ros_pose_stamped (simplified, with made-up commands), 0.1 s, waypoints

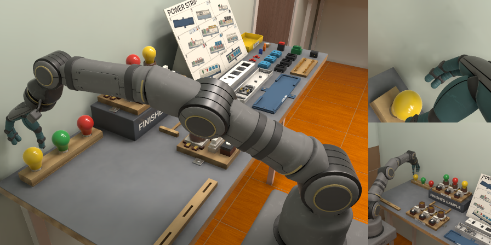R 673 197 104, 0 0 -100, 97 26 0, 56, tips 12 5 105, 20 73 105, 5 73 105. Base. Camera 26 560 578, 44 -71 -54, -85 -53 0
pose: {position: {x: 0.6732, y: 0.1971, z: 0.1039}, orientation: {x: 0.609, y: 0.793, z: 0.000, w: 0.001}}
gripper: {position: 0.0555}
thumb: {thumb_x: 0.0124, thumb_y: 0.0053, thumb_z: 0.1047}
index: {index_x: 0.0197, index_y: 0.0735, index_z: 0.1053}
middle: {middle_x: 0.0052, middle_y: 0.0734, middle_z: 0.1052}
base: {forward: 0.0000, left: 0.0000, turn_left: 0.000}

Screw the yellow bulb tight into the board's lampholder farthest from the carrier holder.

pose: {position: {x: 0.6738, y: 0.1969, z: 0.1013}, orientation: {x: 0.609, y: 0.793, z: 0.001, w: 0.001}}
gripper: {position: 0.0551}
thumb: {thumb_x: 0.0125, thumb_y: 0.0051, thumb_z: 0.1047}
index: {index_x: 0.0197, index_y: 0.0737, index_z: 0.1053}
middle: {middle_x: 0.0052, middle_y: 0.0736, middle_z: 0.1053}
base: {forward: 0.0003, left: 0.0005, turn_left: 0.000}
